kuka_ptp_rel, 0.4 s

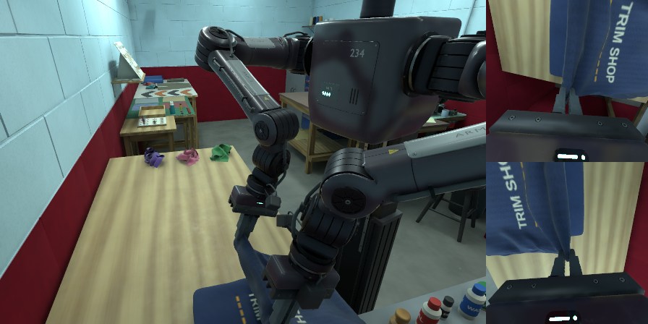R joints 96 1 -119 102 -68 -18 114, 424 13 1021, 32 -7 -94, 92 -22 33, 8. L joints 97 58 -123 114 -48 -19 36, 477 236 1021, 32 -7 -95, -92 22 -32, 6. Torso joints 909. Base. Camera 683 470 1463, -45 -79 -42, -87 50 0

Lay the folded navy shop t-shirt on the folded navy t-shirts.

R: PTP_REL {A1 -2.91, A2 2.40, A3 -1.62, A4 -7.72, A5 5.31, A6 4.21, A7 -9.97}
R: GRIP(8.2)
L: PTP_REL {A1 -3.65, A2 -8.82, A3 1.36, A4 -11.47, A5 -1.37, A6 6.26, A7 0.36}
L: GRIP(2.2)
